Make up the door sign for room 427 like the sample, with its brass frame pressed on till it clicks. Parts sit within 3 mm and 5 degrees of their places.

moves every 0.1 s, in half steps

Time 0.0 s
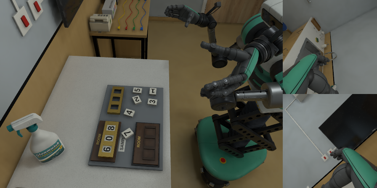C550 R538631477437489423431462562096t515488623i521606624m504606625r487607622l472604602e622722511 L535586343400492505507471595096t515512623i521394624m504394625r487393622l472396602e578666384

hold
B502501502
B507505506
B514511512
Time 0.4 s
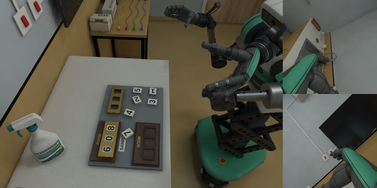C550 R537631475438489422430462561096t515488623i521606624m504606625r487607622l472604602e621722510 L536585341400492504506471596096t515512623i521394624m504394625r487393622l472396602e577666383

B521517517
L492506491 B527522523
B532526527
B536529530
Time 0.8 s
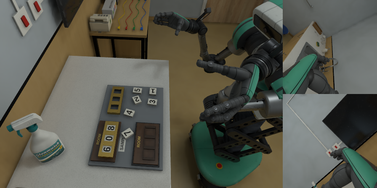C550 R523631457443489418426462556096t515488623i521606624m504606625r487607622l472604602e606722499 L530586323400492497499471596096t515512623i521394624m504394625r487393622l472396602e570666370

B538531532
B538532534
B538531533
B536530531
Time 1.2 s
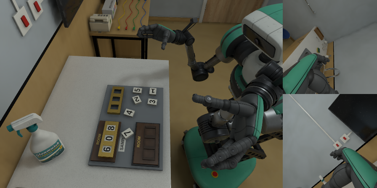C550 R505631430451489413421462549096t515488623i521606624m504606625r487607622l472604602e585722480 L525586297401492488490471595096t515512623i521394624m504394625r487393622l472396602e561666349

B533527528
R503498503 B528523525
B523518520
B517513514
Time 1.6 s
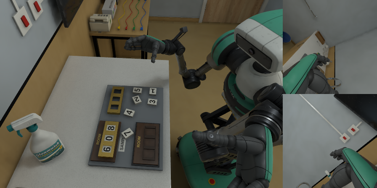C550 R495631411457489410418462544096t515488623i521606624m504606625r487607622l472604602e570722465 L523586279402492481484471594096t515512623i521394624m504394625r487393622l472396602e556666332

B510508508
hold
hold
hold
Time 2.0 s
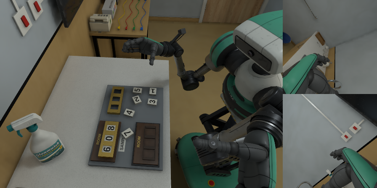C550 R494631409458489410418462543096t515488623i521606624m504606625r487607622l472604602e567722462 L524586278402492480483471594096t515512623i521394624m504394625r487393622l472396602e554666328

hold
hold
hold
hold
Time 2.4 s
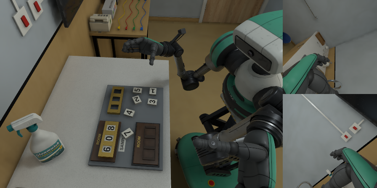C550 R494631408458489410418462543096t515488623i521606624m504606625r487607622l472604602e567722462 L524586277402492480483471594096t515512623i521394624m504394625r487393622l472396602e554666328

hold
hold
Ri499500500m500495500r500499500
Ri497500500m500471496r500482501l500495503
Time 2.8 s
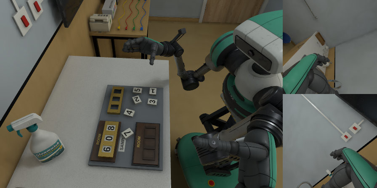C550 R494631408458489410418462543096t515488623i521606624m504605625r487606622l472604602e567722462 L524586278402492480483471594096t515512623i521394624m504394625r487393622l472396602e554666328

Ri495500500m501447477r501452490l503467506
Ri495500500m502448460r502438461l507440489
Rm502469456r502456449l507443460
Rm501489471l502471455
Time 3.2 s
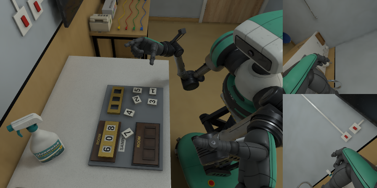C550 R494631408458489410418462543072t515488623i515605624m506545581r489540579l478538580e567722462 L524586277402492480483471594096t515512623i521394624m504394625r487393622l472396602e554666328

Rr501498481l500495470
Rl500501489
Rr500500495l501500496
R500506498503500497500t500505502i500489502l501500498
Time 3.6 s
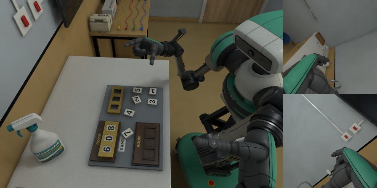C550 R494631408458489410418462543071t515488623i515605624m506543574r490540567l478539560e567722462 L524586277402492480483471594096t515512623i521394624m504394625r487393622l472396602e554666328

R496520493510502492500t500511502i500483502
R490538484521502481500t500511501i500484501
R485558477533504472500t500512500i500489500
R482572471540504467500t500510500i500496500
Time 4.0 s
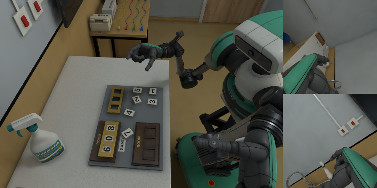C550 R492641405456511411414468539047t515502625i515586626m506543574r490540566l479539560e565721464 L524586277402492480483471594096t515512623i521394624m504394625r487393622l472396602e554666328

R479582470545504464500t500511500i500496500
R479586468549504461500t500505500i500493500
R479588468551506460500t501522498i502475496m500500497r500500498l500500498
R479588468549506463500t500501500i500499500m501500500r501500500l501500500
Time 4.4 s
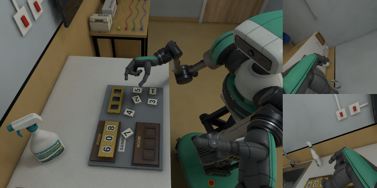C550 R488658400460545420408479534031t515513625i516575625m506543574r490540566l479539559e557714466 L524586278402492480483471594096t515512623i521394624m504394625r487393622l472396602e554666328

R479590470549504463500t499499500m500500501r500500501
R479590470549504463500t499492500r500500501l500500501e454458485
R480590472552504464500
R482586475548506467500
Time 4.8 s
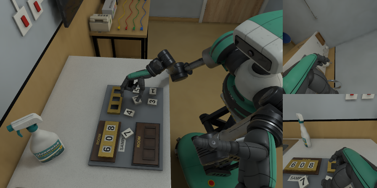C550 R484680394476581447405493532036t515512624i515581626m506543575r490540566l479539560e548707463 L524586277402492480483471594096t515512623i521394624m504394625r487393622l472396602e554666328

R487578478543504470500
R493564485534502476500
R496548491523502485500
R497530497513502493500
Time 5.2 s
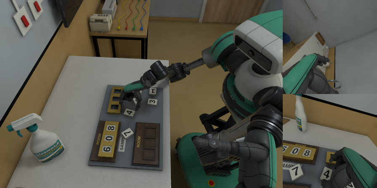C550 R483693392489593466406501533036t515512624i515581626m506543575r490540566l478539560e544703458 L524586277402492480483471594096t515512623i521394624m504394625r487393622l472396602e554666328

R498514498
hold
R500500500500500500500
hold
R500502502
R499508504500500498500
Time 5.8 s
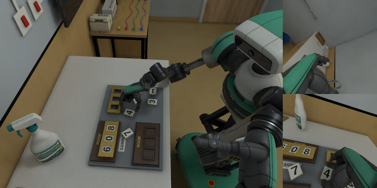C550 R483694392489594467406501534036t515512624i515581626m506543575r490540566l478539560e544703458 L524586277402492480483471594096t515512623i521394624m504394625r487393622l472396602e554666328

R497516505
R497524505
R497530505
R499532504
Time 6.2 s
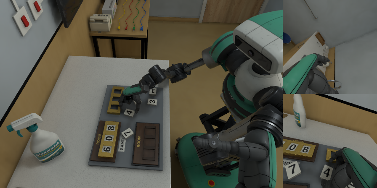C550 R482699393490594467406502534036t515512624i515581626m506543575r490540566l478539560e546705459 L524586277402492480483471594096t515512623i521394624m504394625r487393622l472396602e554666328

R500530502
R502524500
R502516498
R500508500
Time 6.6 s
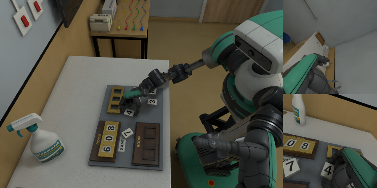C550 R482704393490594467406502534036t515512624i515581626m506543575r490540566l478539560e548707460 L524586277402492480483471594096t515512623i521394624m504394625r487393622l472396602e554666328

hold
hold
hold
Rt500507500i500495500
Rt500512500i500489500
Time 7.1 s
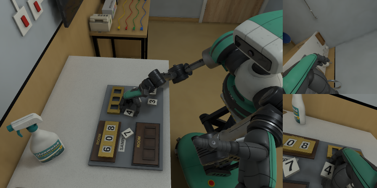C550 R482704393490594467406501534031t515515624i515579626m506543575r490540566l478539560e548707461 L524586277402492480483471594096t515512623i521394624m504394625r487393622l472396602e554666328

Rt500504500i500497500m500500499
Rt501508499i501492499m500500497r500501498l500500498
Rt501511498i501489498r500500497l501500497
Rm500500497r500500497
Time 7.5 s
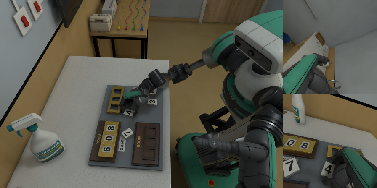C550 R482705393490594467406501534024t515520624i515575625m506543572r490540564l479539558e548707461 L524586277402492480483471594096t515512623i521394624m504394625r487393622l472396602e554666328

R500490500t501512498i501489498m500500497r500500497l501501497
R500476500m501500497r500500497
R506458489500498500500m501500497r500500497l501500498
R514446470500494500500m500500497r500500497l500500498e474472473
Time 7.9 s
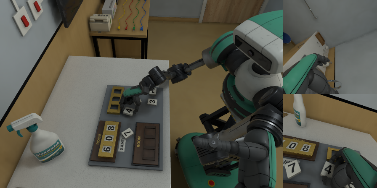C550 R483699392490594467405502533024t515520624i515574625m507543568r490540560l479540555e546706459 L524586278402492480483471594096t515512623i521394624m504394625r487393622l472396602e554666328

R525452446500490500500e475472460
R533470423500488500500m500500497r500501497l500500498e482476453
R540488408500486500500e481470459
R543496403500486500500m500500497l500501498e474458473
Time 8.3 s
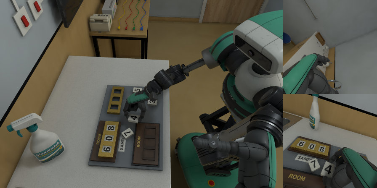C550 R489693376493594466403501524024t515520624i515574625m507543565r490541557l479540552e542700451 L524586277402492480483471594096t515512623i521394624m504394625r487393622l472396602e554666328

R543498405500486500500m500501498r499501499e469448478
R543500405500486498500e470442474
R543500405498486498500e473438469
R543500405498486500500m500501499r500501499l500501499e476436466
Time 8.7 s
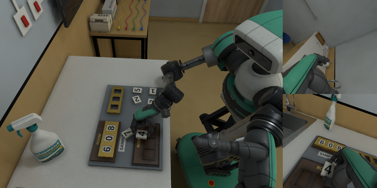C550 R498693356496594466401502515024t515520624i515574625m506544563r490542557l478541551e536688445 L524586277402492480483471594096t515512623i521394624m504394625r487393622l472396602e555666328

R539504414498488500500e482440465
R534510427500488500500e492462463
R522518448e502488471
R513526473498494498500
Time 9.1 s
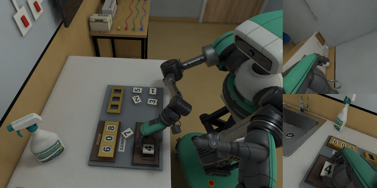C550 R503696343498594466400501509025t515520624i515574625m506545562r490542556l478542551e534680438 L524586277402492480483471594096t515512623i521394624m504394625r487393622l472396602e554667328

R504522491
hold
hold
hold
hold
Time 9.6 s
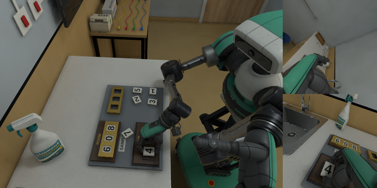C550 R504699342499594465400502508025t515520624i515574625m506545562r490542556l478542551e534682438 L524586277402492480483471594096t515512623i521394624m504394625r487393622l472396602e555666328

R502502500502500502500
R502506500504502501500
R502508500
R502510500
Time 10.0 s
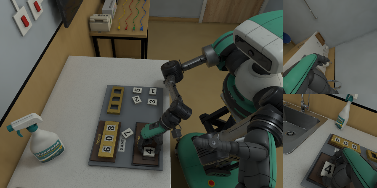C550 R504700342498594467400501509025t515520624i515574625m506545562r490542556l478542551e535682437 L524586277402492480483471594096t515512623i521394624m504394625r487393622l472396602e555666328

R502510500
R500510500
hold
hold
hold
